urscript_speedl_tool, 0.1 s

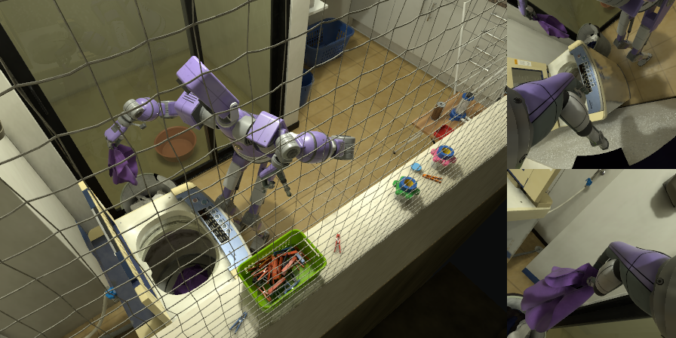R -694 1280 1151, -31 95 6, -68 -18 -71, 0, tips 15 45 119, 16 60 123, 7 45 62, -10 43 56. L 59 1136 775, 19 84 -50, 79 -43 -43, 71, tips 15 12 123, 15 -105 123, 6 -44 74, -10 -40 66. Base. Camera 2300, -2 79 62, 100 2 0

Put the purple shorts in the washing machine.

speedl(in_tool([0.085, 0.120, -0.184, -0.48, 0.54, 0.12]), a=5) # right
rq_move(255) # right
set_thumb([0.000, 0.000, 0.000]) # right
set_index([0.000, 0.000, 0.000]) # right
set_middle([0.000, 0.000, 0.000]) # right
set_ring([0.000, 0.000, 0.000]) # right
speedl(in_tool([0.000, 0.000, 0.000, 0.00, 0.00, 0.00]), a=5) # left
rq_move(66) # left
set_thumb([0.000, 0.000, 0.000]) # left
set_index([0.000, 0.000, 0.000]) # left
set_middle([0.000, 0.000, 0.000]) # left
set_ring([0.000, 0.000, 0.000]) # left
set_base([0.000, 0.000, 0.00])
